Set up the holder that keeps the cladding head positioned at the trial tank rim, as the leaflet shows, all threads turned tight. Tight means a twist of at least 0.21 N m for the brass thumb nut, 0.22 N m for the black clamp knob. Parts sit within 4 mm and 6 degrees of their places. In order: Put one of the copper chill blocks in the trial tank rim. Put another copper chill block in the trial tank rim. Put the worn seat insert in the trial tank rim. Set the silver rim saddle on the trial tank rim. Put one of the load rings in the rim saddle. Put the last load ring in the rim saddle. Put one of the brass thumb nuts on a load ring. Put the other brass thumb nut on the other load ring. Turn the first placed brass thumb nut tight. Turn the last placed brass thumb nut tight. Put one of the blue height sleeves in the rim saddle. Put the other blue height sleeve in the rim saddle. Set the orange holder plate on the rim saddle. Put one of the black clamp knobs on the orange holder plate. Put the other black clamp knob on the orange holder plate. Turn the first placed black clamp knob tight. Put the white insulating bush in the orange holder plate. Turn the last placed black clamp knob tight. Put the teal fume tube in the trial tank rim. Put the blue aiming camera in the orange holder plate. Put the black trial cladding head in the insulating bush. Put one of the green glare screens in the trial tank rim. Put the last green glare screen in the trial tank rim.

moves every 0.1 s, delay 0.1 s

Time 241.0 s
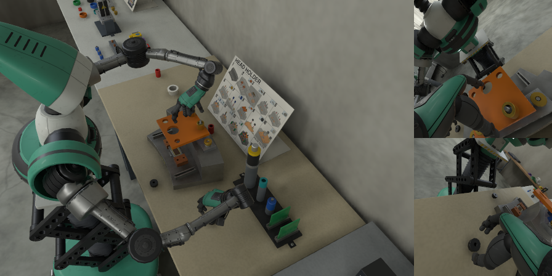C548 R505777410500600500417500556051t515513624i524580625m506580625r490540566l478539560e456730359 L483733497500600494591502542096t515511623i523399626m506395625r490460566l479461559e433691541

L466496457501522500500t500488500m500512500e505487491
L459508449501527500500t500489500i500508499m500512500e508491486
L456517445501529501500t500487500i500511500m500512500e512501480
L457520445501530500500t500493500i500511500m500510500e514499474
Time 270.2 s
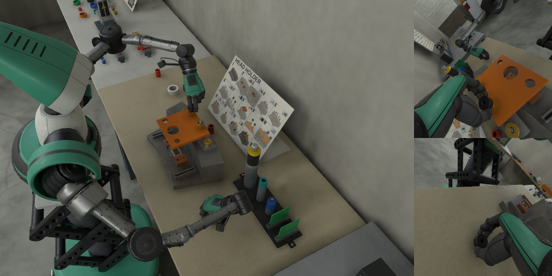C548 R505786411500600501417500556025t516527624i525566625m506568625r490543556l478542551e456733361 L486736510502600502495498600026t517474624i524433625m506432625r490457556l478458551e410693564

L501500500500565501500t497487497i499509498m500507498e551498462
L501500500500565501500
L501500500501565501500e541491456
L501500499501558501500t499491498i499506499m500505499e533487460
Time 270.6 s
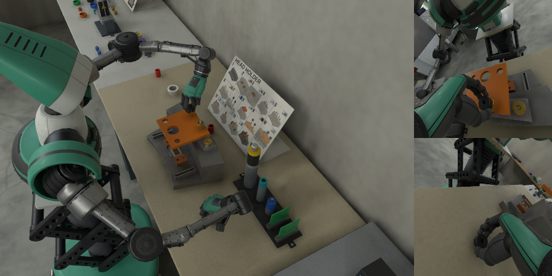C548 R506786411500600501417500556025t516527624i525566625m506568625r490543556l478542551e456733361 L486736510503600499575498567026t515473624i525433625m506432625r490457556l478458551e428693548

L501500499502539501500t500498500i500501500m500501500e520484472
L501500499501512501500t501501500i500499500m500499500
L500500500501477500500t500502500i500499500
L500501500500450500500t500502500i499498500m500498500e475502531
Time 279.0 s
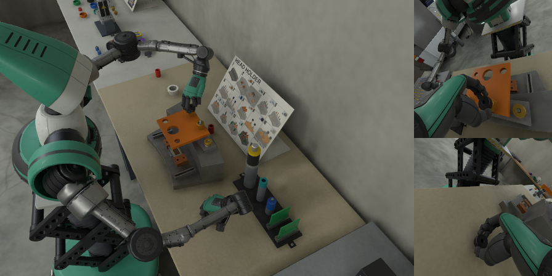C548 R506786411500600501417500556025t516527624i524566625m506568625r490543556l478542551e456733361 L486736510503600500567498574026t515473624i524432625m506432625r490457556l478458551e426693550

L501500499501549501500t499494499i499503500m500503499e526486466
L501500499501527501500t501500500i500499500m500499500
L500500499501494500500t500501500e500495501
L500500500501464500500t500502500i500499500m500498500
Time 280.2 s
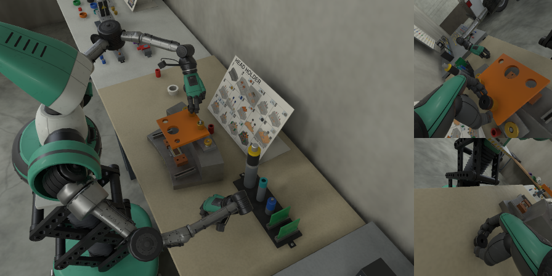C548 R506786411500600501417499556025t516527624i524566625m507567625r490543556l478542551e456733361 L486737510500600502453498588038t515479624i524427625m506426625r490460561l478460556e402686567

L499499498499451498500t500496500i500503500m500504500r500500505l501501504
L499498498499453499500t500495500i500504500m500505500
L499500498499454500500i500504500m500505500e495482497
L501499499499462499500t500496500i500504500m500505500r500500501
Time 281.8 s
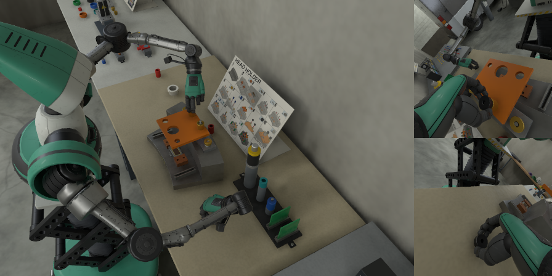C548 R506786411500600501417500556025t516527624i524566625m507567625r490543556l478542551e456733361 L486737510502600501523499597026t517474624i524432625m506432625r490459558l479460552e416689559

L501500500501561501500t496487497i499506499m500507498r500499498l500499499e544499459
L501500500501560501500t496488497
L501499500502551500500t498493498i499504499m500504499r500499500
L500500499501532501500t500499500i500501500m500501500r500501501l500501500
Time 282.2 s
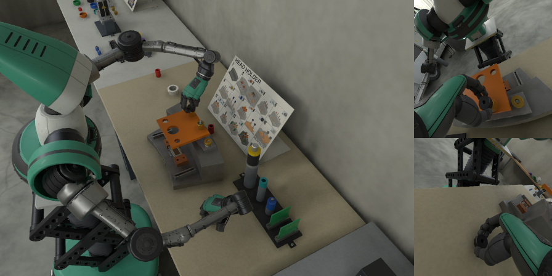C548 R506786411500600501417500556025t515527624i524566625m507567625r490543556l478542551e456733361 L487737510502600499585499552027t516474624i524432625m506432626r490458556l478459551e430689544

L500500500501505500500t500501500i500499500m500499500e503497496
L500500501501474500500t500501500i500499500
L500500501501451500500t499502500i500498500m500498500e476499530
L499500501500442500500t500503500i500498500m500498500
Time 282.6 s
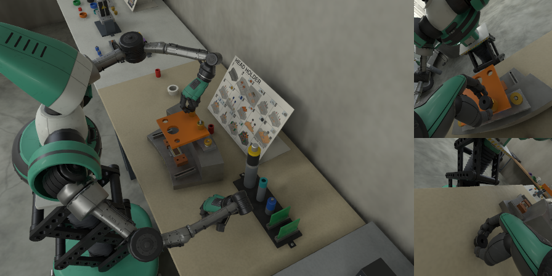C548 R506786411500600501417499556025t515527624i524566625m507567625r490543556l478542551e456733361 L487737510502600501571498571031t517476624i524429626m506430626r490459557l478460551e427689548

L499499501499441500500t500504500i500497500m500496500e458499539
L499499500498440499500r500500501l501500501
L499499500498440499500t499502500i500499500r500500503e453494532
L499499500499440499500r500501504l501501505
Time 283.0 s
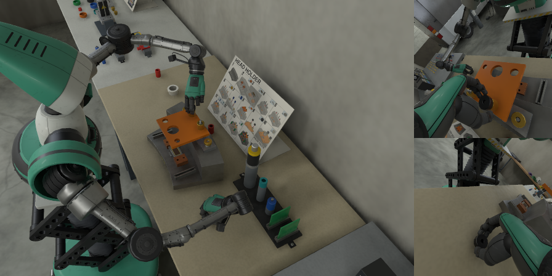C548 R506786411500600501417499556025t515527624i524566625m507567625r490543556l478542551e456733361 L487737510501600502496498600038t517479624i524427626m506426626r490460558l479460552e411688563

L499498499499442499500r500500506l500501504
Re500500500 L499499498498446499500t499500500e466485512
L499499499498450499500r499499503l500500502
L499499499499452499500r500500502e483479501
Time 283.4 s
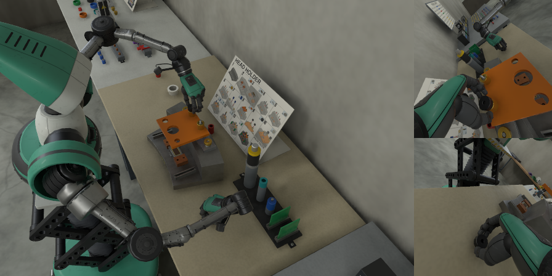C548 R506786411500600501417499556025t515527624i524566625m507567625r490543556l478542551e456733361 L486737510501600501429500570038t516480625i524427626m506426626r490460564l478461556e397682569

L499500499500454499500r500500502l500500502
L500500499500454499500t499495500i500506500m500506500l500500502e501490497
L500500499500452500500e513503496
L501499499500453500500t500495500i499506500m500506500
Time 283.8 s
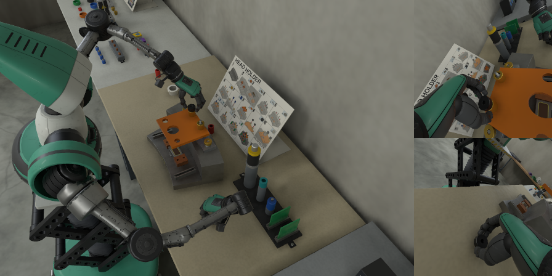C548 R506786411500600501417500556025t515527624i524566625m507567625r490543556l478542551e456733361 L486737510500600501401500513031t515476625i524431626m506430626r490460566l478461559e396679568

L501499500500467499500t500499499i499502499m500501499
L501499500501483499500t501491498i499505499m500505498r500500498l501500499
L500499500501494500500t502482495i499507498m500508496r500500497l501499497
Lt503478494i499509498m500510497
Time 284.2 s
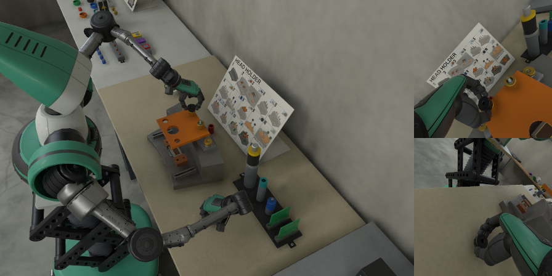C548 R506786411500600501417500556025t515527624i524566625m507567625r490543556l478542551e456733361 L486737510501600501402501481027t514475624i524434625m506432625r490460564l479461558e401678566

Li499509497m500510496r500500497l501500497
Lt503479494i499510497r500500497l500500498
Lt502481495i499509498m499509497l500500498
L500499500i499508498r500500497l500500498
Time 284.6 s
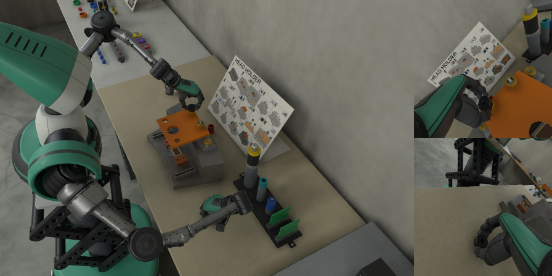C548 R506786411500600501417500556025t515527624i524566625m507567625r490543556l478542551e456733361 L486737510501600501402501481026t514474624i524434625m506433625r490460561l479460555e401678566

L500499500500501500500t502480494l500499498
L500500500500516500500t504470489i498514496m500514495r500499497l500499498
L499500500500536500500t504467487i497515495m500515494
L499499500500546500500t504466487i497516495m500516494l500499499
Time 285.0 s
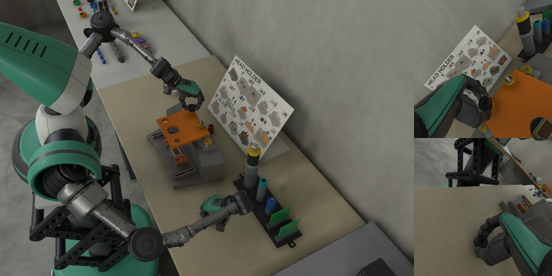C548 R506786411500600501417499556025t515526624i524566625m507567625r490543556l478542551e456733361 L486737510500600501400500504025t516474624i524434625m506433625r491459558l479459552e398680568

L500499500500546500500t503468488r499499498l500499499
L500499500500540500500t502469488m500515494
L500500500500535500500t500471489i498515495m500513495
L500500500500530500500t499473490i498514495m500512495r500499499
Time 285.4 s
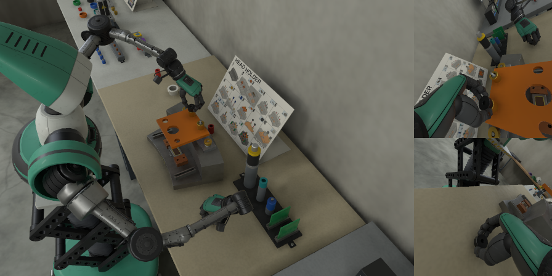C548 R506786411500600501417499556025t515527624i524566625m507567625r490543556l478542551e456733361 L486737510501600501418500557025t517474624i524434625m505434625r490458556l478458551e395685570

L500500500500527500500t499474491i498513496m500511496e508503498
Rt504532487i498484494m499485494 L500500500500523500500t498475492
L500499500501519500500t498476492
L500499500500512499500i499512496m501510496r500499500
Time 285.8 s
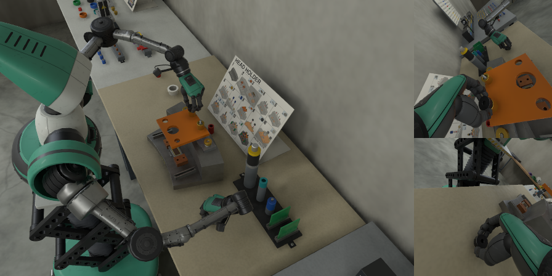C548 R506786411500600501417500556025t515527624i524565625m506567625r490543556l478542551e456733361 L486737510501600501440500580025t517474624i524434625m505434625r490457556l478458551e399686569

Rt505533487m499484494 Lt497476492
L500499500500501500500
hold
Lt498475492i498512497m500511496
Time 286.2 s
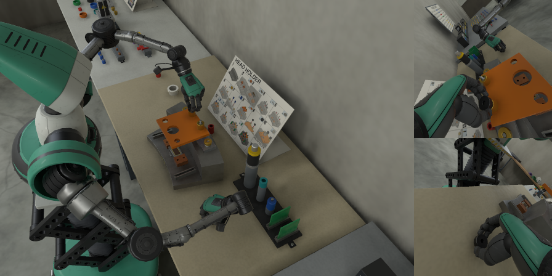C548 R506786411500600501417500556025t517527624i524566625m506567625r490543556l478542551e456733361 L486737510501600501444500583025t516474624i525434625m506433625r490457556l478458551e399687569

L500499500500506500500
L500500499501520500500
L500500499501532500500
L500500499500536500500t497476492
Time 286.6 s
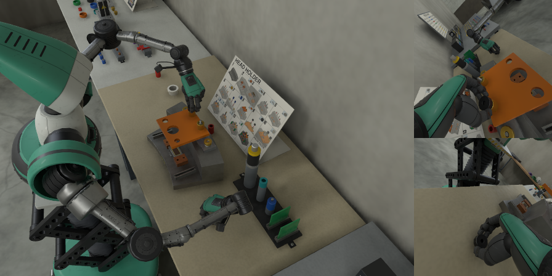C548 R506786411500600501417500556025t517527624i524566625m506567625r490543556l478542551e456733361 L486737510502600501464499593025t516474624i525434625m506433625r490457556l478458551e403689567

Rt502533487 L500500499500533501500e524504488
L500500499501529501500
L500500499501525500500
L500500499500521500500t496477492m500510496
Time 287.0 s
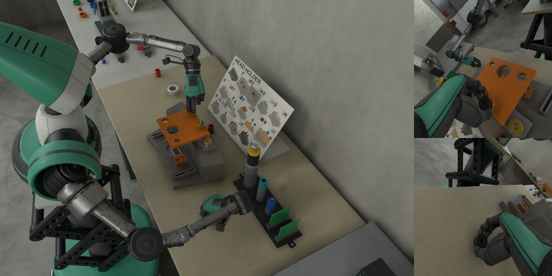C548 R506786411500600501417500556025t516527624i524566625m506567625r490543556l478542551e456733361 L486737510502600501504499600025t517474624i524434625m506434625r490457556l478458551e412690562

L500500499500518500500
L500500499501516501500
L500500499501513500500t494475491e510497492
hold
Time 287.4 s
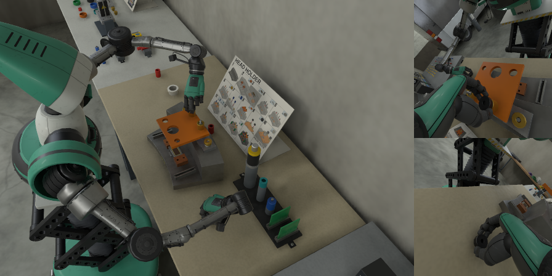C548 R506786411500600501417500556025t516527624i524566625m506567625r490543556l478542551e456733361 L486737510502600500525499597025t518474624i524434625m505434625r490457556l478458551e417691559

Lt493473491i498513496m501510496
hold
hold
L499500499501513501500t492474490
L499500500501525501500
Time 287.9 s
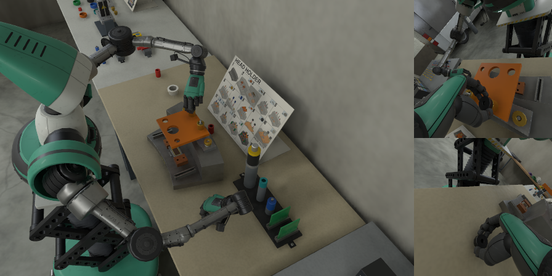C548 R506786411500600501417500556025t516527624i524566625m506567625r490543556l478542551e456733361 L486737510502600500527499596025t518474624i524434625m506434625r490457556l478458551e418690558

L500500499500529500500t491475491i498512497
L501499499500526500500
L501499498501523500500t490474491i498511497m500512496e515496484
L501499498501520500500
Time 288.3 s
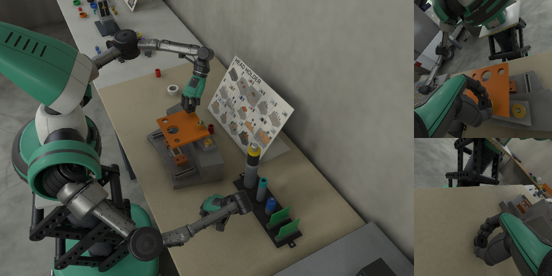C548 R505786411500600501417500556025t516527624i524566625m506567625r490543556l478542551e456733361 L486737510502600500559499581024t519473624i524435625m506433625r490457556l478458551e425691551

L501499498501517500500
L501500498500514500500t488475491i499510497
L502499497500509500500
Lt488478492i499508497m500512496
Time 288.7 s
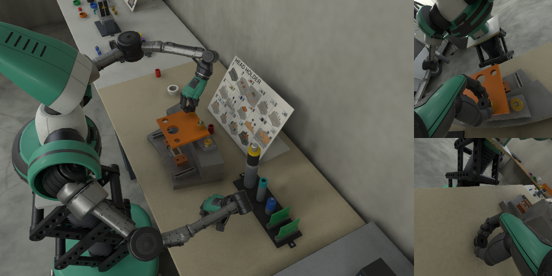C548 R505786411500600501417500556025t516527624i524566625m506567625r490543556l478542551e456733361 L485737511501600500574499567023t519472624i524437625m506433626r490457556l478458551e428691548

Lt488479492i499506498
Lt488480493m500511496
hold
L502499496t494490497i499503499m500506498
Lt499500500i499500500m500501500
Lt500501500i500499500m500499500
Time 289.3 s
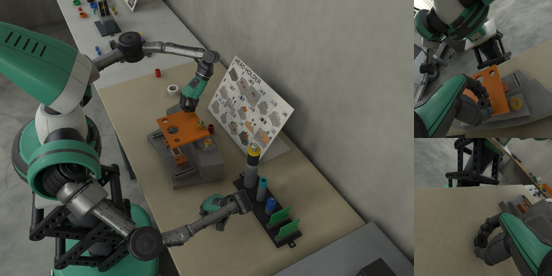C548 R505786411500600501417500556025t516527624i524566625m506567625r490543556l478542551e456733361 L485737510501600500575499566024t520473624i525436625m506432626r490457556l478458551e428690548

L503500497t499501500i500499500m500498500
Lt497501500i500498500m500497500
Rt502533487 Lt498501500i500498500m500497500
Lt496506500i499493500m500494500r500502503l500501501
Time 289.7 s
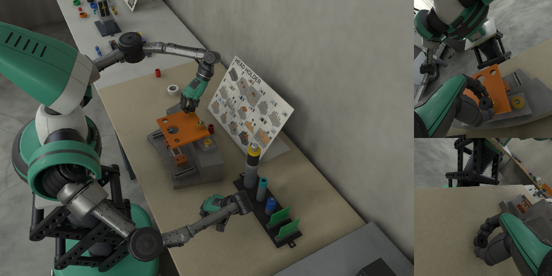C548 R506786411500600501417499556025t516527624i524566625m506567625r490543556l478542551e456733361 L486737509501600500576499565030t521476625i525433625m506430626r490457556l478458551e429690547

Lt495506500i499492500m500496500r500501503l501502505
Lt495504500r500502507l500501504
Lt498501500i499498500l500501503
Lt499499500r500500504l500500502
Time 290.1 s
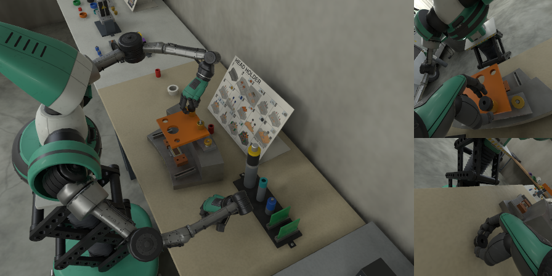C548 R506786411500600501417500556025t515527624i524566625m506567625r490543556l478542551e456733361 L486737509502600500576499565042t515482625i524425625m506425626r490459561l478460555e428690547

Li500501500r500500502
L499499500500489500500m500500499r500500502l500500502
L499499500500469499500e480499522
L499500501500453499500l500500502
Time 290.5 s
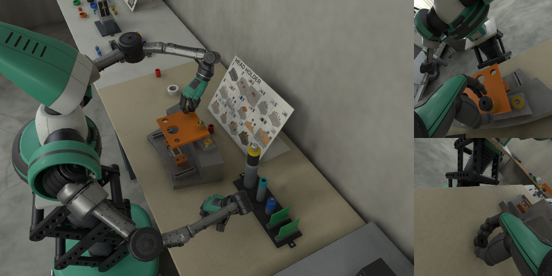C548 R506786411500600501417499556025t515527624i524566625m506567625r490543556l478542551e456733361 L486737509502600501569498572040t515481625i524426625m506425625r490459565l478460557e425690551

L499499502499446500500r500501501
L499499501498445500500l501500501e458498532
L499499500498445499500
L499499499499455499500l501501501
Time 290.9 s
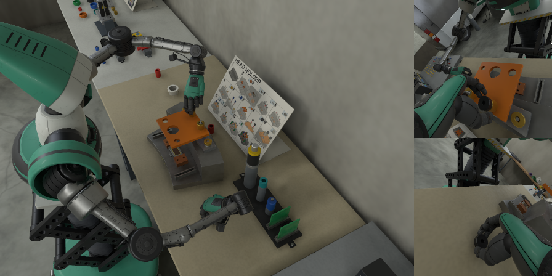C548 R506786411500600501417499556025t515527624i524566625m506567625r490543556l478542551e456733361 L486737510501600502503498600040t515481625i524426625m506425625r490460566l478460559e410690564

L499499499499473499500
L500499499499488499500t500494500i500506500m500505500
L501500500t500489500i500511500m500511500
Lt500495500i500505500m500505501
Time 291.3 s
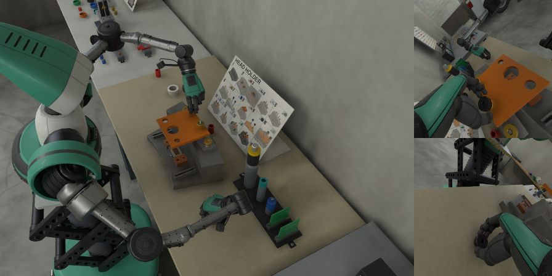C548 R506786411500600501417499556025t515527624i524566625m506568625r490543556l478542551e456733361 L486737510502600501469500595034t515478625i524429625m506428625r490460566l479461560e404689567

Lt501491498i499503499m500502499r500500499l500500499
Lt502478493i498507497m500507496r500500497l500500498
Lt503467486i498514495m499514493l501500497
Lt503467486i498515495m499515494r500500497
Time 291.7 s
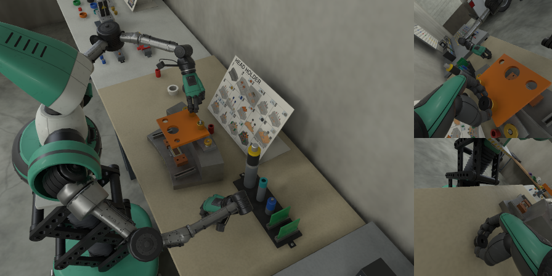C548 R506786411500600501417500556025t515527624i524566625m506568625r490543556l478542551e456733361 L486737510502600501469500595026t516473624i523432625m506431625r490460564l479461558e404690567

Lt503466486i498518495m500517494r500500497l501499497
Lr500500497
Lr500500497l500500498
Lt503467487i498516495m499515494r500500497l500500498
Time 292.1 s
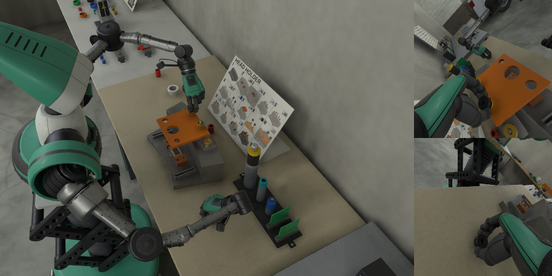C548 R506786411500600501417500556025t515527624i524566625m506568625r490543556l478542551e456733361 L486737510502600501469500595025t515473624i524433625m506432625r490460561l479460555e404690567

Lt502469488i498514495m499514494l500500498
Lt502472490i498513496m499513495r500499498l500499498
Lt502473490m500512495l500499498
Lt502474491i498512497m500511496r499499498
L500500499500503500500r499499499l500499499
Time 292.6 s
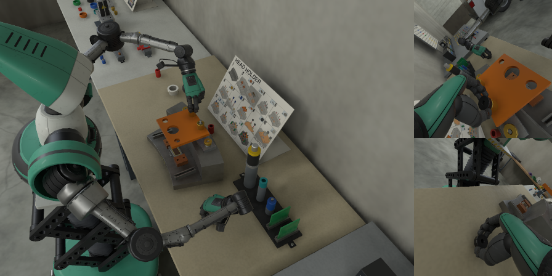C548 R506786411500600501417500556025t515527624i524566625m506568625r490543556l478542551e456733361 L486737510502600501469500595025t515473624i524433625m506432625r490459558l479459552e404690567

L500500499500515500500t502475491e512498494
L500500499501529501500r500498499l500499499
L500500499501534501500
L499500499500532501500t497475491i498513496
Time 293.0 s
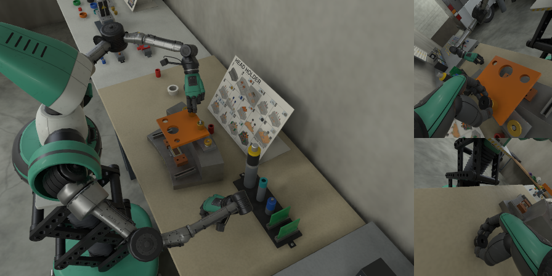C548 R506786411500600501417499556025t515527624i524566625m506568625r490543556l478542551e456733361 L486737510502600501499499600025t521473624i524433625m505433624r490458556l478458551e411690563

L499499500500527500500t495473491i498514496
L500499500500524500500
L501499499501520500500t492474491i498512496m501511496e517498487
L501499499501517500500t490476491
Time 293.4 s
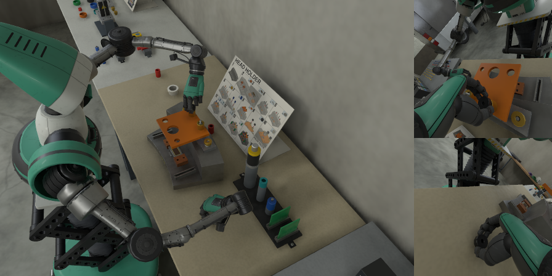C548 R506786411500600501417500556025t515527624i524566625m506568625r490543556l478542551e456733361 L486737510502600500532499595022t524471624i523434625m505433625r490457556l478458551e418691558

L501499499501511500500t487477491i499512496
hold
Lt486478492i499510497
Rt504533487m500483493 Lt486479492i499507498
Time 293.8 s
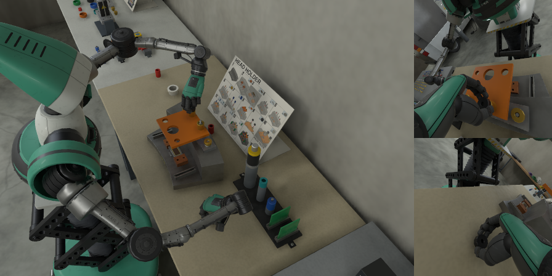C548 R505786411500600501417500556025t515527624i524566625m506568625r490543556l478542551e456733361 L485737510501600501541499591021t522470624i524437624m506432625r490457556l478458551e420691556

hold
L503499498500508499500t485479492
L503499498500523499500
L504499498500534500500t485480492i499506498e523497476
L505499497501536500500
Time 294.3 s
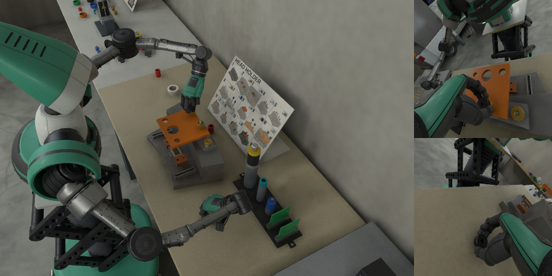C548 R505786411500600501417500556025t515527624i524566625m506568625r490543556l478542551e456733361 L485737511502600500557499582019t523469624i524438624m506432625r490457556l478458551e424691552

L505499495501532499500t495482493i498505498m500510496
L505499494500528499500t495481493i498506499m500513496
L505498494500524500500
L504498494501521500500
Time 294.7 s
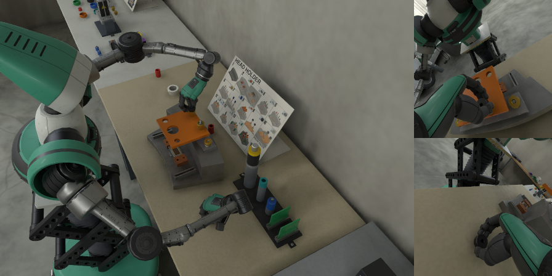C548 R505786411500600501417500556025t515527624i524566625m506568625r490543556l478542551e456733361 L485737511502600499586499552012t528463622i523439624m506433625r490457556l478458551e431691545

L503499495501518499500t489487495m500511496e509491487
L504499495501515499500t488491497i499505498m500509497e506487488
L504498494500511499500t488495499i500503499m500507498e505487490
Lt487498500m500506498
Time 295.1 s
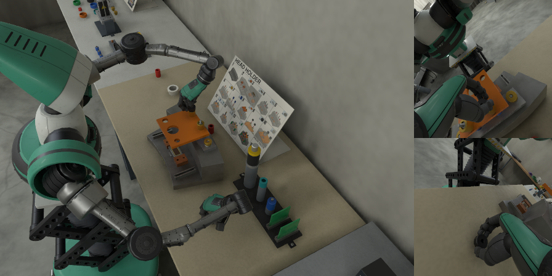C548 R505786411500600500417500556025t515527624i524566625m506568625r490543556l478542551e456733361 L485737511501600500595499531008t530459621i523439624m506434625r490457556l478458551e433687541

Lt487499500i500502499m500505498
Lt486500500
Lt486501501i500501500
Lt490502501m500504499
Lt490506501i500498500m500501499r500500502l500501501
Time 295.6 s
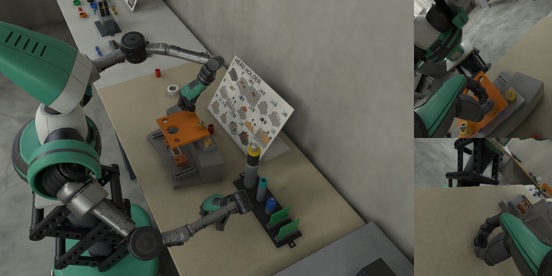C548 R505786411500600500417500556025t515527624i524566625m506568625r490543556l478542551e456733361 L485737511501600500596499528009t530460621i523438624m506434625r490457556l478458551e433687540

Lt489514503i500492501m500496500r500501504l501501503
Rt505533487i497484495 Lt488520503i500489501m500493500r500501506l501502507
Lt488516502i500491500m500493500r500501504l500501505
Lt488510500i500495500l500501503
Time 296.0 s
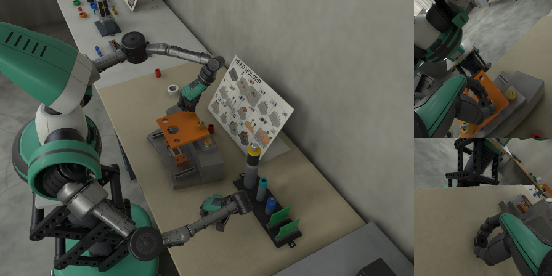C548 R506786411500600501417499556025t516527624i524566625m506567625r490543556l478542551e456733361 L486737509502600499596499527033t522477624i523429625m506428625r490459561l479460555e433686540

Lt493504500m500498500r500500502l500500502
Lt497500500
Lt501498500r500500502l500500502
L500500500r500500502
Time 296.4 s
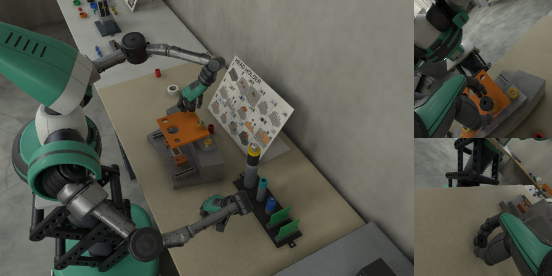C548 R506786411500600501417500556025t517527624i524566625m506567625r490543556l478542551e456733361 L486737509502600500596498528042t514482624i523426625m506425625r490459564l478461558e433686540

L500500500500496500500
Rt502532487m499484493 L500500500500477500500r500501501
L500500501500455500500r500501501e481503526
L499500502499441500500
